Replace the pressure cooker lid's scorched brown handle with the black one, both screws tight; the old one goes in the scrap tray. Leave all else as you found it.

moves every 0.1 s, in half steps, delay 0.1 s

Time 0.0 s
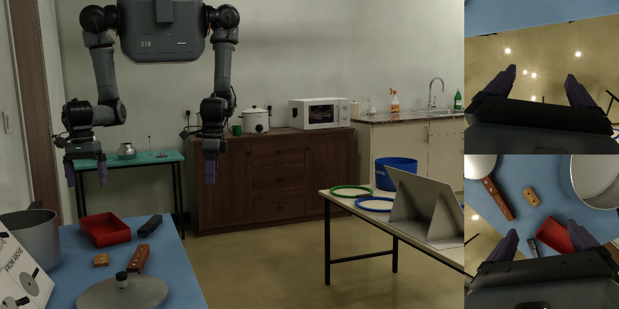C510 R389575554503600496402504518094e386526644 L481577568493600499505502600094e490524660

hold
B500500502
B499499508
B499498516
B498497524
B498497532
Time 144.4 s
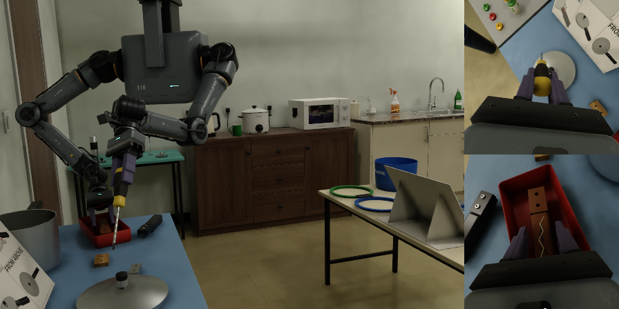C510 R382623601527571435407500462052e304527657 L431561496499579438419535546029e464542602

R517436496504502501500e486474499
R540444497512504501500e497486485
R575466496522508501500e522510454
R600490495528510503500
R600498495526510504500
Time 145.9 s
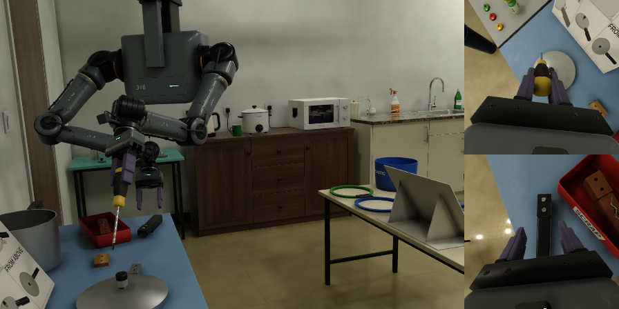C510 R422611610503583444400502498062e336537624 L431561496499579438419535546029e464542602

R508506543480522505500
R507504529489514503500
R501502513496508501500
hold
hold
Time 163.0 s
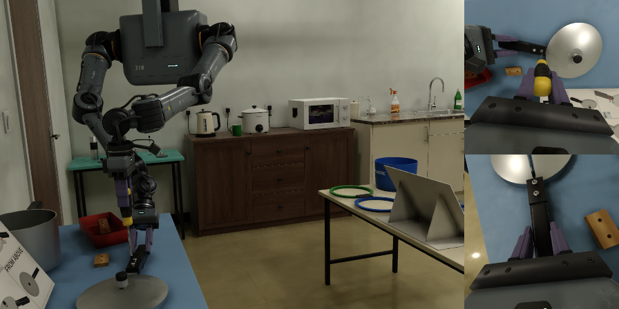C510 R428624540502574433400499497034e374519613 L427579516500600501513501401029e471508584

L500502498498382500500
L502502499498384500500
L504502499500384500500
L502500499500384500500
L502498500498384500500
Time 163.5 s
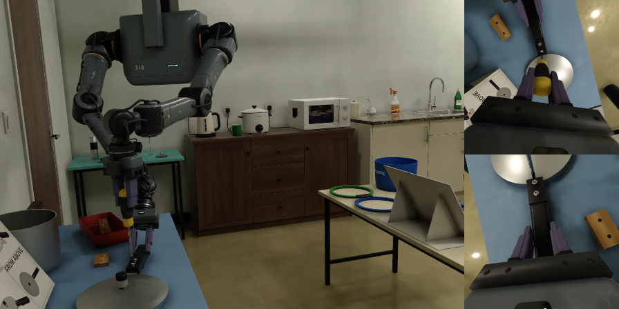C510 R428624540502574433400499497034e374519613 L427580515500600500595501469029e469518592

L503500503498382500500
L503500503500384500500
L501500502500384500500
L501500502500384498500
L501500502500384498500
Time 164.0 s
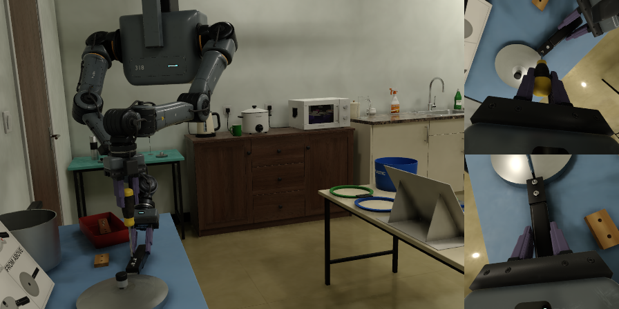C510 R428624540502574433400499497034e374519613 L428579516499600500569501572029e467522598

L500500502498382500500
L499500504498382500500
L499500504500392500500
L500502502500434500500
L500504500500478498500
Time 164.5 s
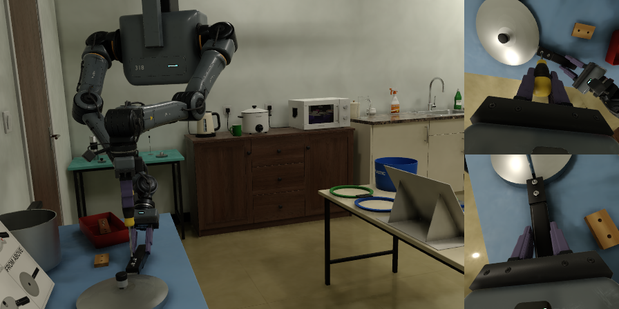C510 R428624540502574433400499497034e374519613 L428579516500600500467500594029e463520598

L500510500e502502500
L500512500
L501510502
hold
hold
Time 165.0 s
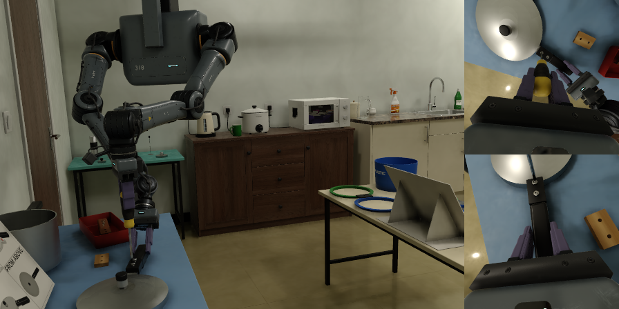C510 R428624540502574433400499497034e374519613 L428581516500600500458500591029e463519597

hold
hold
L503492503
L503478503
L502478500
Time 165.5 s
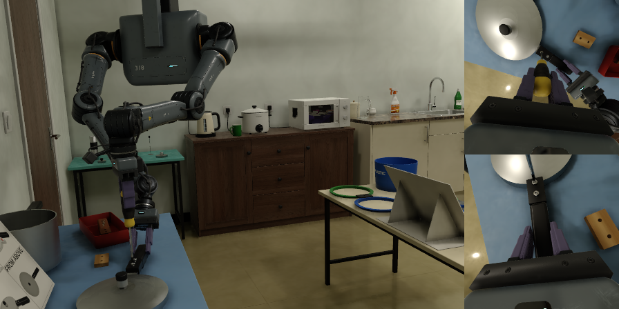C510 R428624540502574433400499497034e374519613 L428579517500600500458500591029e463520598

L500490500
hold
hold
L501510502
L501520502
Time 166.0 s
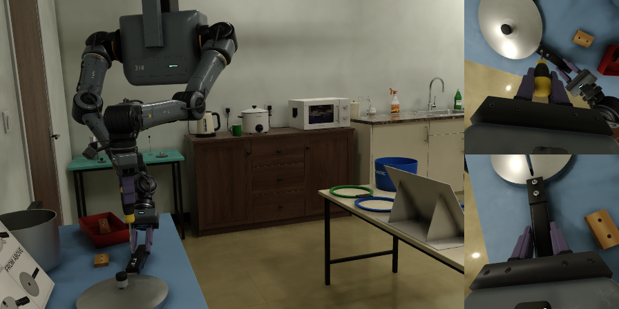C510 R428624540502574433400499497034e374519613 L428577517500600500458500591029e464520597

L501522502
L500514502
L500508500
hold
hold
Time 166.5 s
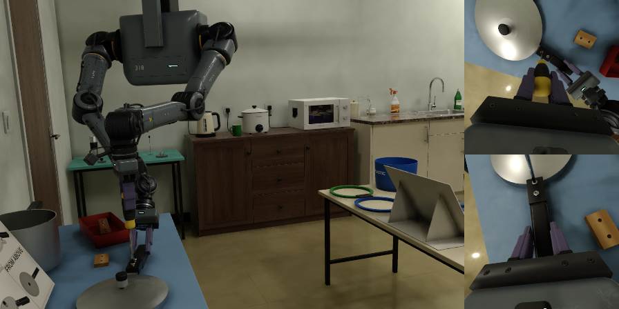C510 R428624540502574433400499497034e374519613 L428581517500600500458500591029e463520598

hold
L502502500500550500500
L501504496500600500500
L501504496500616500500
L499504498500618500500
L499504498498618500500
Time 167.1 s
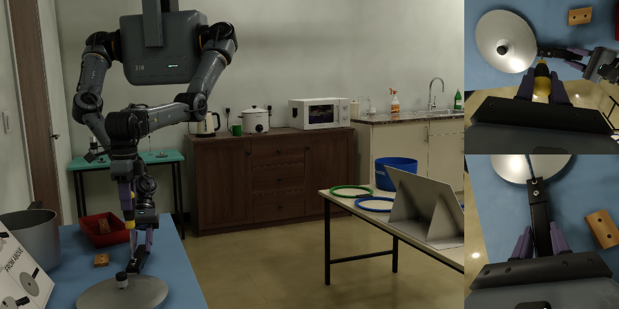C510 R428624540502574433400499497034e374519613 L429581516500600500516500599029e466522598

L499504498500618500500
L498504500500618500500
L496504501498618500500
L498504501498618500500
L498504500500618500500e510480476
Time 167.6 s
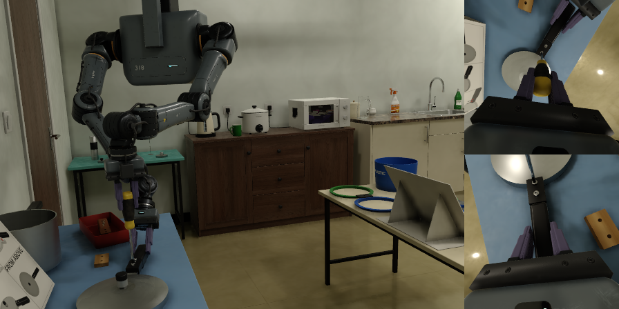C510 R428624540502574433400499497034e374519613 L428581516500600500596500529029e468521596

L498504500500618500500
L498504501500620500500
L497504503498620500500
L498504501498618500500
L498504501500616500500
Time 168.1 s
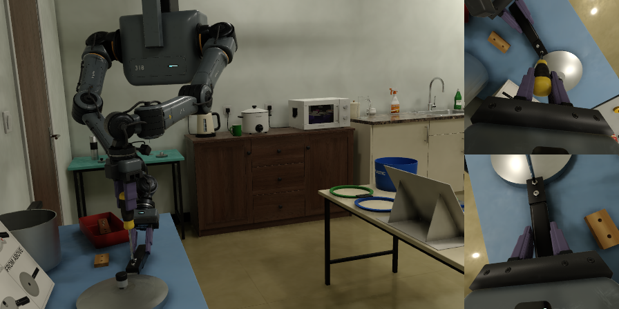C510 R428624540502574433400499497034e374519613 L427581516500600501567501426029e471514589

L500504502498618500500
L499504504498618500500
L500504502498618500500
L500504502500618500500
L500504500500616502500
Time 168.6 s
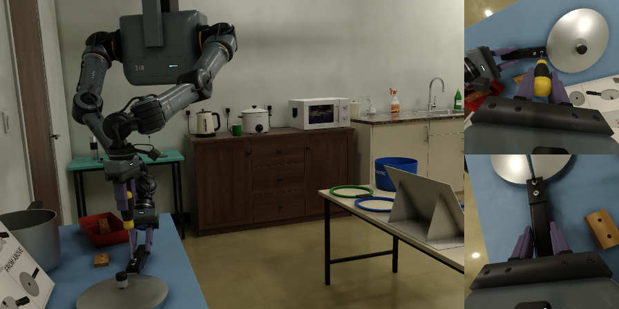C510 R428624540502574433400499497034e374519613 L427581516500600501462501408029e471503581

L501504502498616501500
L500502502498602501500
L498488500498518500500
L497474497498428500500
L497480497500390500500
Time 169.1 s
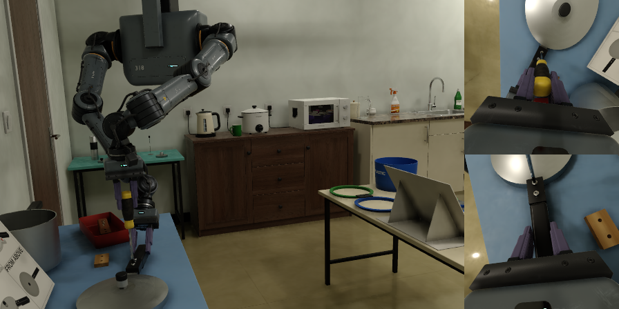C510 R428624540502574433400499497034e374519613 L427581517500600500407500462029e470498579

L498498500500384500500
L498506501500382500500e502532517
L499506498500382500500
L499504496500384500500
L501502496500382500500
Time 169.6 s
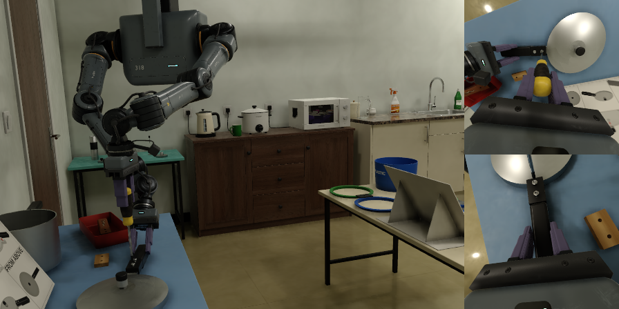C510 R428624540502574433400499497034e374519613 L427579516500600501490500400029e471504582

L503502497500382500500
L502502499500384500500
L502500499498384500500
L504500499498382500500
L504502501500384500500
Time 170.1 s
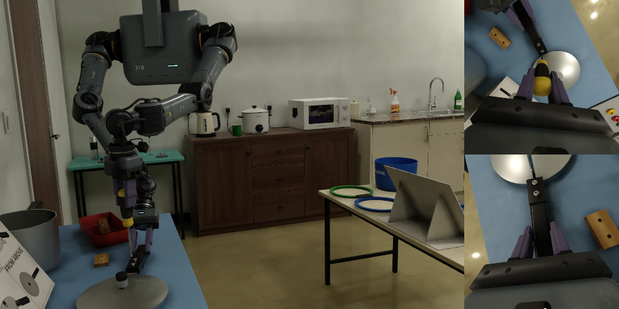C510 R428624540502574433400499497034e374519613 L427579515499600500586501449029e470514589

L502502500500384500500
L502500500500384500500
L503500503500384498500
L503500505499384498500
L501498504498384500500
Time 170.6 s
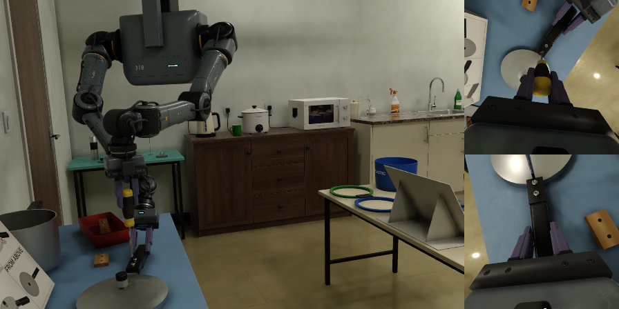C510 R428624540502574433400499497034e374519613 L428580516500600500577500564029e468522597

L501500504500382500500
L500500502500382500500
L498500501500384498500
L500500502500392498500
L500502502498434500500
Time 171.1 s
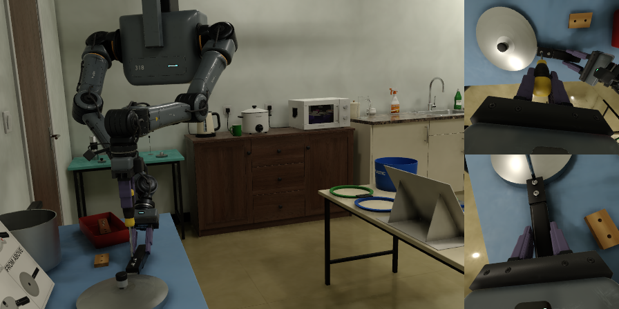C510 R428624540502574433400499497034e374519613 L428580516500600500486500599029e465521598

L500504502498478500500
L500510502
L500512500
L502510500
hold
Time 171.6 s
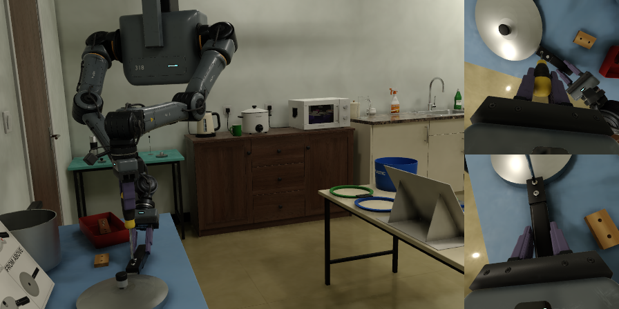C510 R428624540502574433400499497034e374519613 L428581517500600500458501591029e464521598

L501504502500500500500
hold
L500504500500508500500
L500504498500550500500
L500504498500594500500
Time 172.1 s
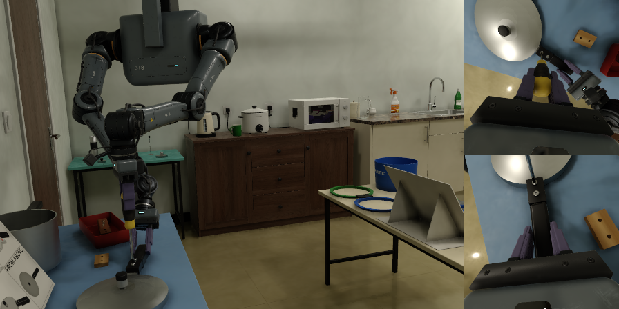C510 R428624540502574433400499497034e374519613 L428581516500600500464500593029e464521598

L500504498500614500500
L498504500500620500500
L500504500500620500500
L500504500500620502500
L500504500500620502500
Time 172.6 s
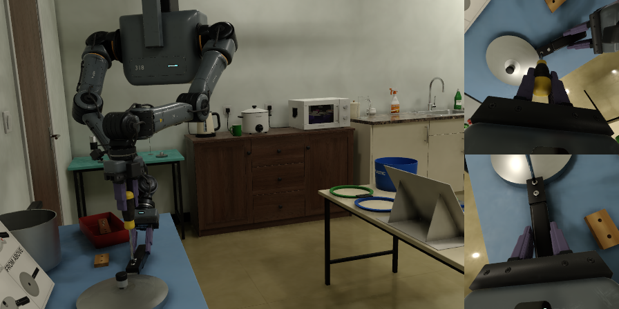C510 R428624540502574433400499497034e374519613 L428581516500600500565500576029e467522598

L498504500500620500500e513486479
L498504501500620500500
L500504502500620500500
L500504502500620500500
L500504502500620500500
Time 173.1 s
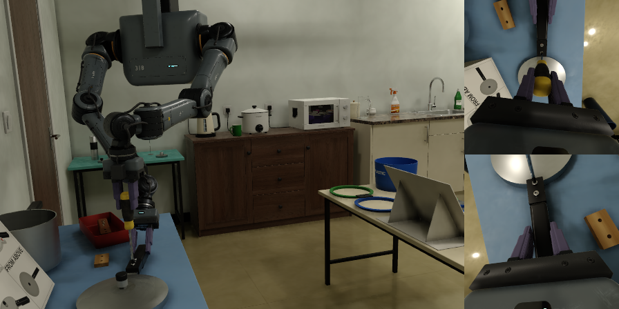C510 R428624540502574433400499497034e374519613 L428582516500600500597500474029e470518592

L500504502500620500500
L500504500500618500500
L500504500500618500500
L500504502498618501500
L501504502498618501500
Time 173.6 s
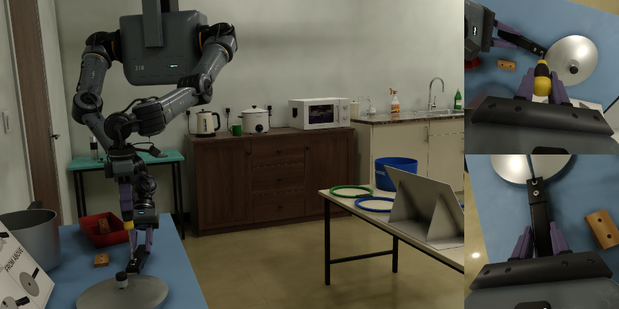C510 R428624540502574433400499497034e374519613 L427582516500600501518501402029e471507584

L500504502498618500500
L500504500498618500500
L500504500498618500500
L500504500498618500500
L500502500498600500500
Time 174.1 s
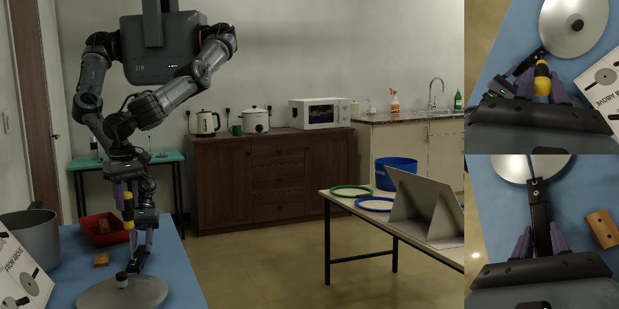C510 R428624540502574433400499497034e374519613 L427582516500600501419501442029e470498579

L500488500498518500500
L499474498498430500500
L497480497500390500500
L498498501500382500500
L498506501500382500500
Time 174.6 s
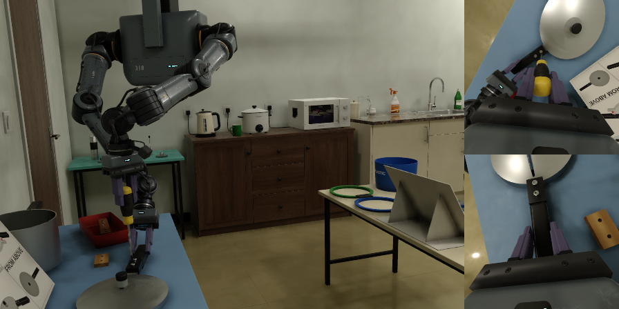C510 R428624540502574433400499497034e374519613 L427578516500600501439501421029e470498579

L499506498500382500500e504534517
L499504498500382500500
L502504499500384500500
L503502497498384500500
L502502499500382500500
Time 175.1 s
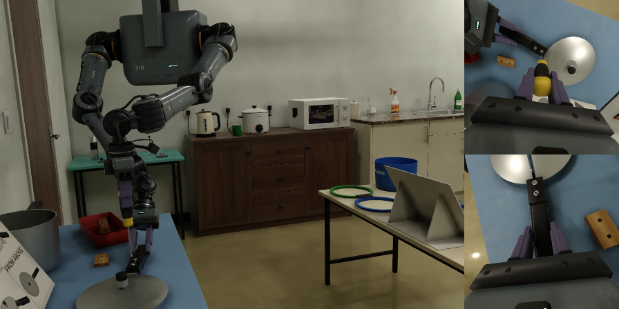C510 R428624540502574433400499497034e374519613 L427580516500600500545501411029e471506583

L502502500500382500500
L502500500500384500500
L502500500498384500500
L502500500498384500500
L501502502500384500500
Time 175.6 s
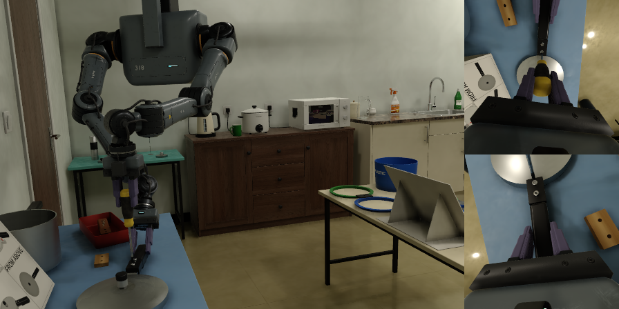C510 R428624540502574433400499497034e374519613 L428580515500600500600500502029e470517592

L501500502500384500500
L502500500498384500500
L501500502500384498500
L501500504500382500500
L500500502498382500500
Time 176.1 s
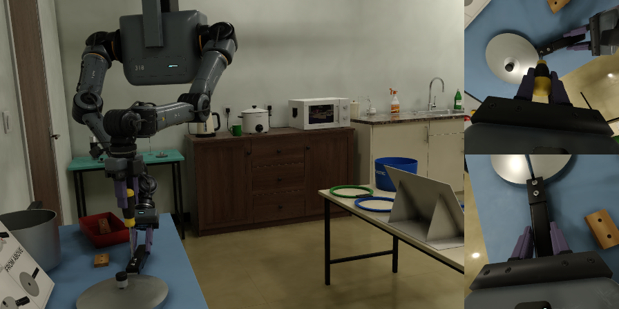C510 R428624540502574433400499497034e374519613 L428580516500600500541500591029e468522597

L500500502500384498500
L500500502500392500500
L500502502498434500500
L500506502500478498500
L500508500
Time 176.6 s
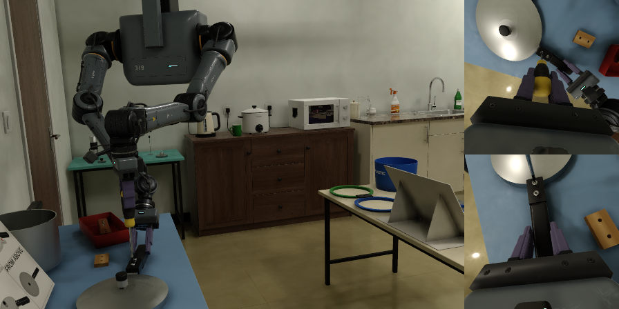C510 R428624540502574433400499497034e374519613 L428580517500600500458500591029e465522599

L500512500
hold
hold
hold
L500504500500550500500
L500504498500600500500
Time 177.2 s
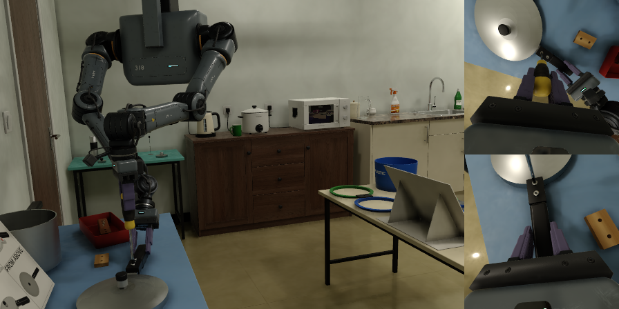C510 R428624540502574433400499497034e374519613 L428582516500600500458500591029e464521598

L500504498500618502500
L500504498500620502500
L498504500500620500500
L498504500498618500500e516492485
L498504500498618501500
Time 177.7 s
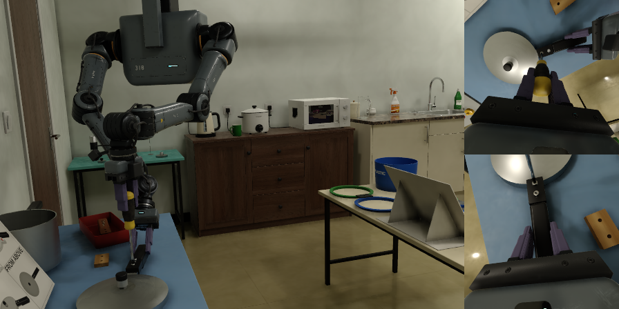C510 R428624540502574433400499497034e374519613 L428582516500600500557500582029e467522597

L500504500500620502500
L498504500500620500500
L500504500498620500500
L500504502498620501500
L500504502500620502500
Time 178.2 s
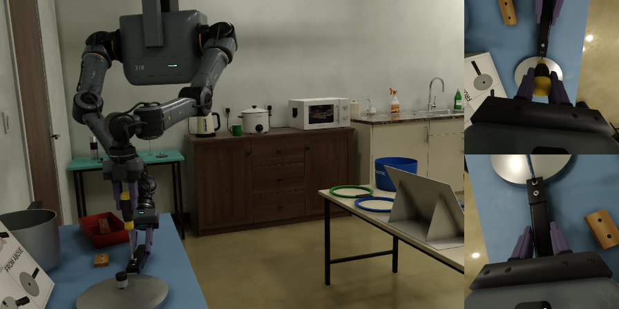C510 R428624540502574433400499497034e374519613 L428582516500600500599500485029e470516591

L498504500500620500500
L498504501498618500500
L500504502498618501500
L502504500500618502500
L500504500500618500500
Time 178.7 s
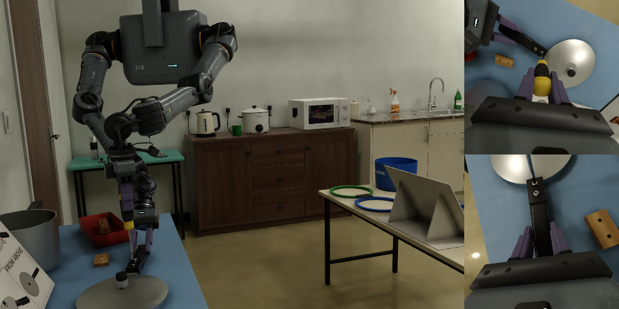C510 R428624540502574433400499497034e374519613 L427582516500600501528501404029e472506583

L500504502498618500500
L500504502498618500500
L500504500498618500500
L500504500498618500500
L500502500498600500500
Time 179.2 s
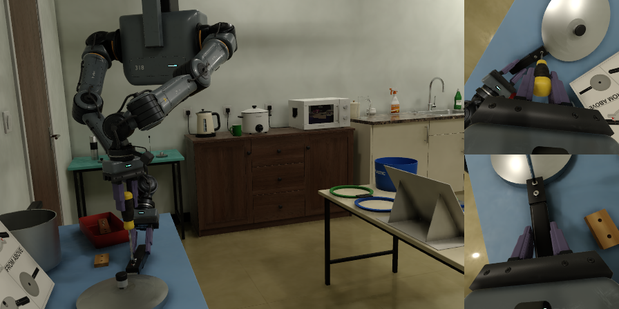C510 R428624540502574433400499497034e374519613 L427582516500600501426501433029e469497579

L500488498498518500500
L499474498498430500500
L499480498500390500500
L496498501500382500500
L498506501500382500500
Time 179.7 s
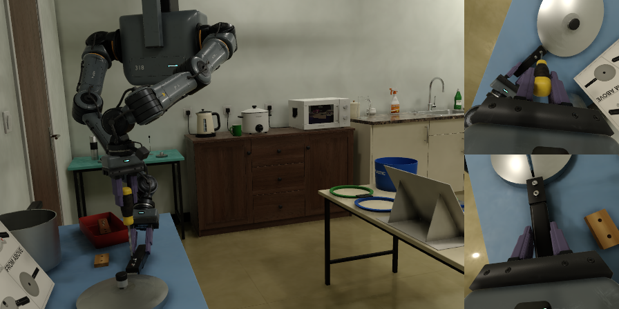C510 R428624540502574433400499497034e374519613 L427579516500600501439501421029e470497579

L498506500500382500500e507532514
L501502496500382500500
L500502498500382500500
L500502498498382500500
L502502499500382500500
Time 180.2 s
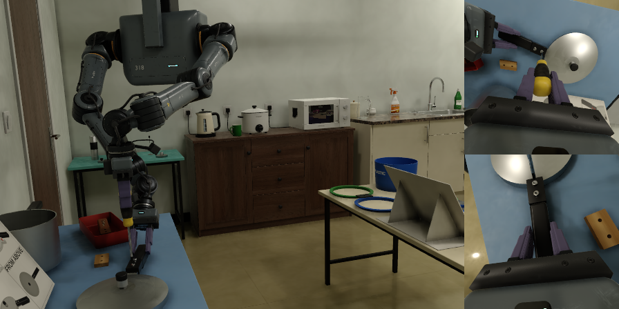C510 R428624540502574433400499497034e374519613 L427579516500600501535501406029e471504582

L502502499500384500500
L502502499500384500500
L501502502500382500500
L501500502498382500500
L504500501498384500500
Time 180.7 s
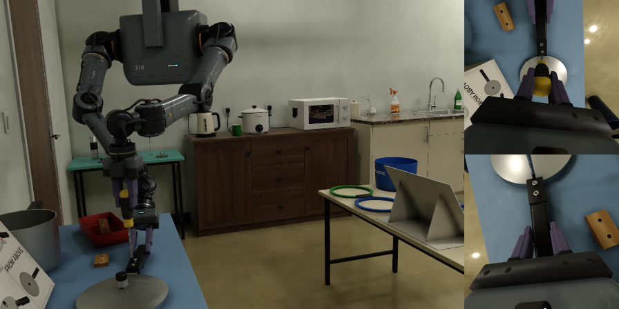C510 R428624540502574433400499497034e374519613 L428580515499600501600501491029e470515590

L502500500500384500500
L501500502500384500500
L500500502499384498500
L501502502500384498500
L500500502500384500500
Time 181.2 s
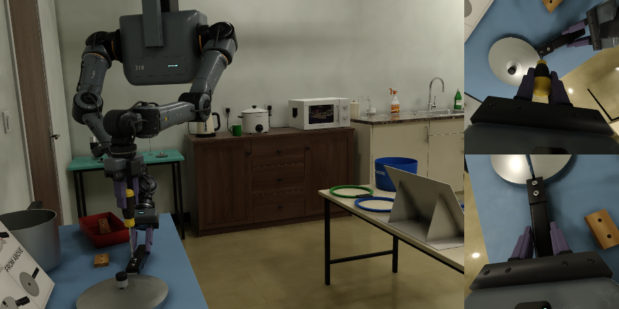C510 R428624540502574433400499497034e374519613 L428580516500600500551500586029e468522597

L499500504498382500500
L499500504498392500500
L500502502500434500500
L500504500500478498500
L500508498
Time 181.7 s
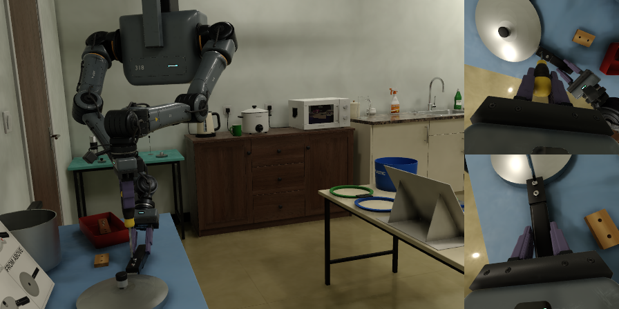C510 R428624540502574433400499497034e374519613 L428580517500600500459500591029e466522599

L502512500500500500500
L500510500
hold
hold
hold
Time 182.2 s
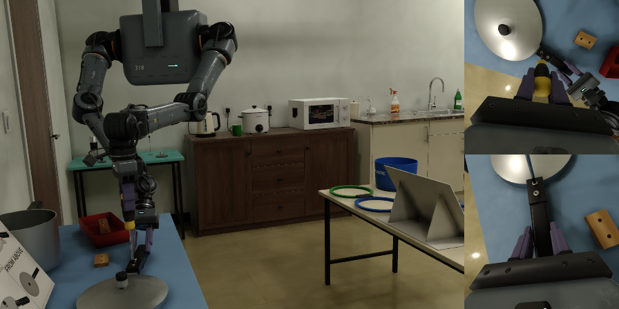C510 R428624540502574433400499497034e374519613 L428582516501600500457500590029e465521598

L500504500500550502500
L500504498500600502500
L500504500500618502500
L498504500498620500500
L498504500498620500500e516494485
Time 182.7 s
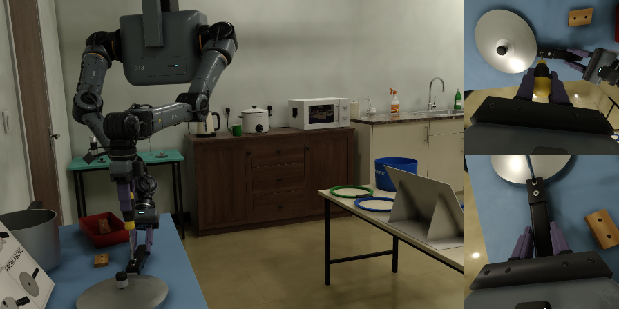C510 R428624540502574433400499497034e374519613 L428582516500600500526500597029e468522597

L498504500500620502500
L500504500500620502500
L498504500498620500500
L498504500498620500500
L500504500498620501500e512468468
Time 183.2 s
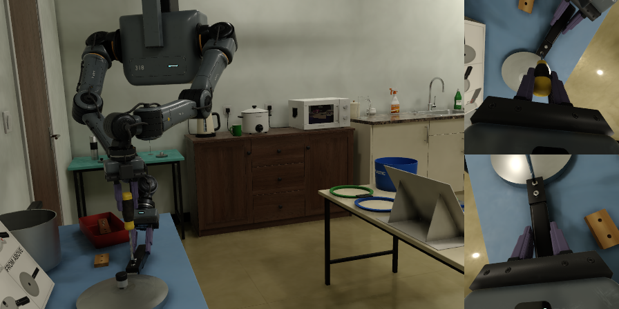C510 R428624540502574433400499497034e374519613 L428582516500600501598500518029e470516591

L500504500500620502500
L500504500500620502500
L500504502498620500500
L500504502498618500500
L500504502500618500500
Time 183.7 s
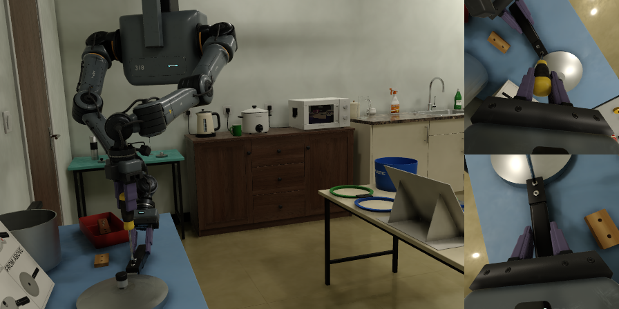C510 R428624540502574433400499497034e374519613 L427582516500600501567501426029e472507584

L500504500500618500500
L502504500498618501500
L501504502498618501500
L500504500498618500500
L498504500498616500500
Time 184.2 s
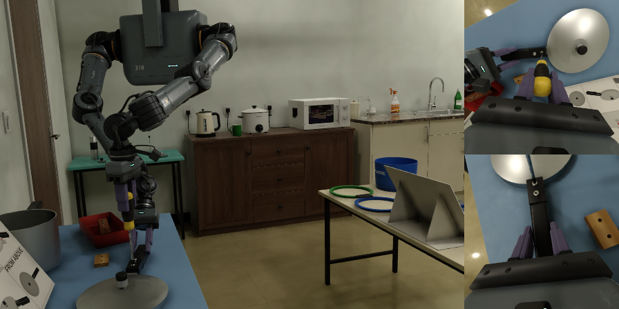C510 R428624540502574433400499497034e374519613 L428582516499600501462501407029e470498579

L500504500498616500500
L500502500498602500500
L499488498498518500500
L499474498498430500500
L498480500500390500500
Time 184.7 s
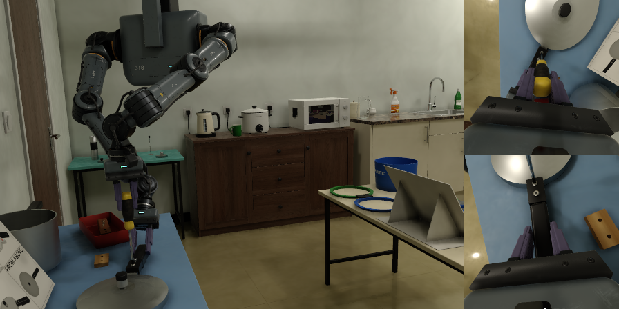C510 R428624540502574433400499497034e374519613 L427581516501600500407501462029e468494578

L498498501500382500500e508524508
L498506501500382500500
L500506500500382500500
L499504498500382500500
L499504498500382500500
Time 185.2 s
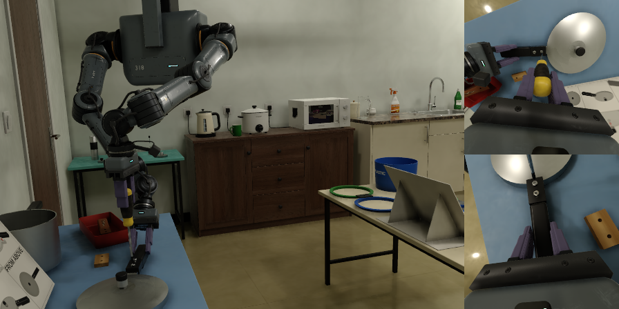C510 R428624540502574433400499497034e374519613 L427579516500600500490500400029e471500580

L500500498500384500500
L502502499500382500500
L502502499498382500500
L502500500498384500500
L502500500500382500500
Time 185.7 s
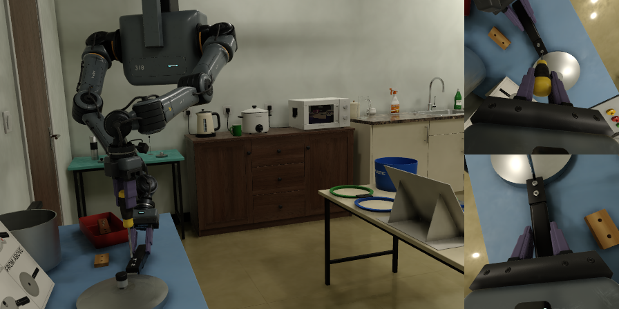C510 R428624540502574433400499497034e374519613 L427580515500600500586500448029e471508584

L502502500500382500500
L502502500500384500500
L504500501500384500500
L501500502498384500500
L499500504498384500500
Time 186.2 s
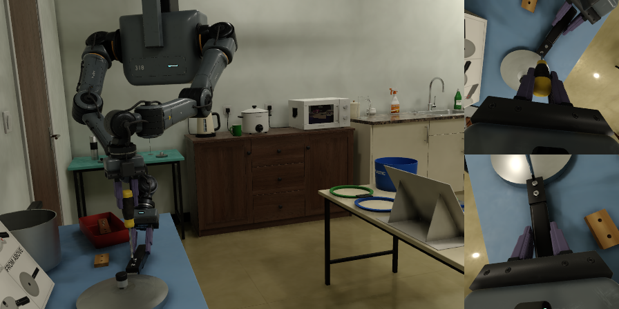C510 R428624540502574433400499497034e374519613 L428580516499600501583500555029e470518593

L500500502500384500500
L502500500500384498500
L501500502500384498500
L499500504498390500500
L498502501498432500500
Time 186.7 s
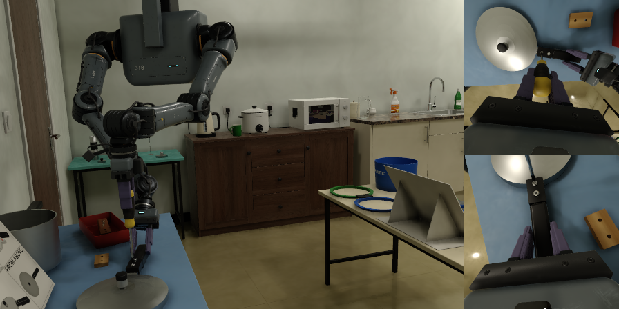C510 R428624540502574433400499497034e374519613 L428580516500600500476500597029e467523599

L500504500
L502508499500498498500
L500514500
hold
hold
